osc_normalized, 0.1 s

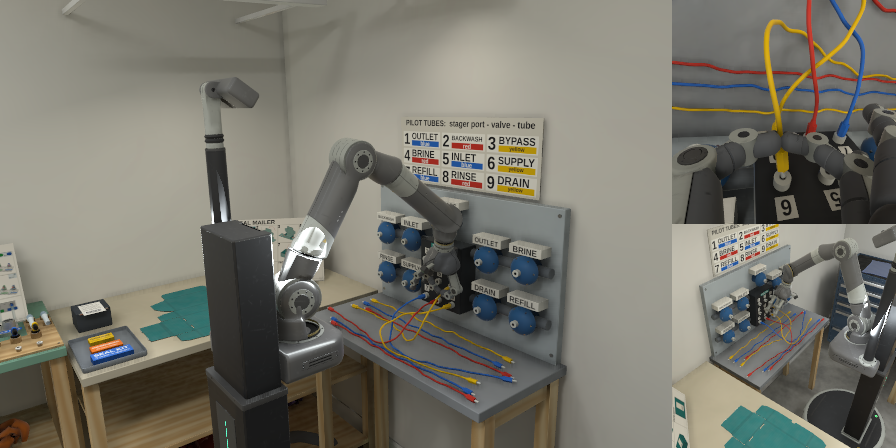R 613 2 171, 16 22 -96, -7 98 21, 0, tips 0 -15 159, 30 94 177, 0 6 162, -30 94 177. Base. Camera -611 -1155 810, 56 80 -23, 81 -58 -4

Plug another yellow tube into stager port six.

[0.009, 0.009, 0.012, 0.000, 0.000, 0.000, 1.00, 0.000, 0.000, 0.000, 0.000, 0.000, 0.000, 0.000, 0.000, 0.000, 0.000, 0.000, 0.000, 0.000, 0.000, 0.000]
